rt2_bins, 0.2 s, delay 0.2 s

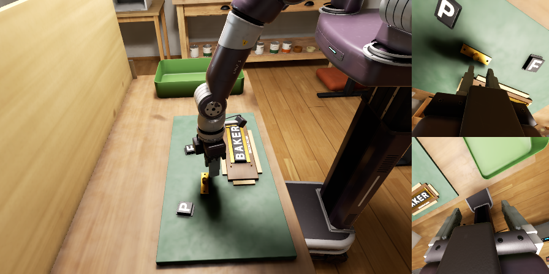R 347 -161 1101, 1 -1 -100, -21 -98 0, 94. L 486 313 917, 0 0 -100, 35 -94 0, 30. Base. Camera 451 768 1431, 8 -75 -66, -100 -7 -4

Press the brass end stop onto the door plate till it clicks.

0 128 128 128 128 128 128 0 133 133 128 128 128 122 174 128 128 128
